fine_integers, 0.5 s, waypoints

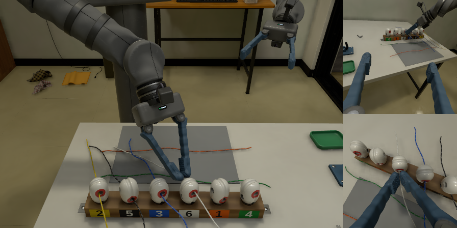R 723 -16 70, 62 16 -77, 25 -97 0, 1. L 444 334 161, 68 -68 -27, -71 -71 0, 124. Camera 1130 -154 520, -79 23 -57, 28 96 0
72285,-1617,7005,-28533,-3640,-10327,95,44420,33434,16084,20274,-8402,15340,12400

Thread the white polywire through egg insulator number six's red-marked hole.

71659,-1834,6546,-28291,-3905,-10516,2800,44414,33431,16086,20271,-8408,15348,12400
